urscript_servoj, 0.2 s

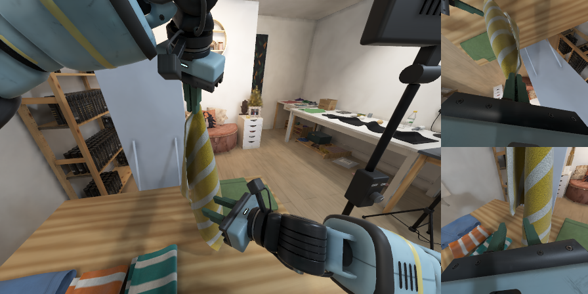R joints 91 34 -74 128 -153 43 45, 466 57 569, 52 81 -27, 85 -52 8, 36. L joints 149 18 -83 80 -90 109 -138, 534 107 811, 48 17 -86, 22 93 31, 3. Torso joints 434. Base. Head 6 26. Camera 190 9 876, 90 9 -44, 10 -100 0
servoj([1.5819, 0.5854, -1.2996, 2.2301, -2.6681, 0.7583, 0.7808]) # right
rq_move(172) # right
servoj([2.6048, 0.3180, -1.4489, 1.4010, -1.5681, 1.8946, -2.4161]) # left
rq_move(249) # left
set_torso([0.434])
set_base([0.000, 0.000, 0.0000])
set_head([0.0992, 0.4515])

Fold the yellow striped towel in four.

servoj([1.5897, 0.5175, -1.3086, 2.1957, -2.7153, 0.8031, 0.8138]) # right
servoj([2.6082, 0.3165, -1.4475, 1.3990, -1.5678, 1.8960, -2.4176]) # left
rq_move(245) # left
set_torso([0.433])
set_base([0.000, 0.000, 0.0001])
set_head([0.1006, 0.4517])
